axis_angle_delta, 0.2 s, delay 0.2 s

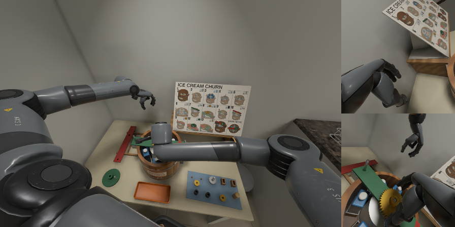R 431 229 232, 1 0 -100, 86 50 1, 89, tips 17 -6 123, 28 99 125, 6 99 125, -13 40 66. L 612 401 279, 3 -1 -100, -91 42 -3, 45, tips 16 -15 124, 26 -77 125, 6 -77 125, -13 -40 67. Base. Camera 127 34 746, 68 29 -67, 39 -92 0

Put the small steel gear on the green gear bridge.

right position: 1.7 -5.5 2.3; rotation: 0.02 -0.04 -1.00 3.2; gripper: 8.9; thumb: 0.0 -0.1 0.0; index: 0.0 -0.1 0.0; middle: 0.0 0.0 0.0; ring: 0.0 0.0 0.0
left position: -3.1 -8.4 2.2; rotation: 0.02 0.04 -1.00 12.2; gripper: 3.0; thumb: 0.0 -0.9 0.0; index: 0.0 0.8 0.0; middle: 0.0 0.8 0.0; ring: 0.0 0.0 0.0
base: 0.0 0.0 0.0
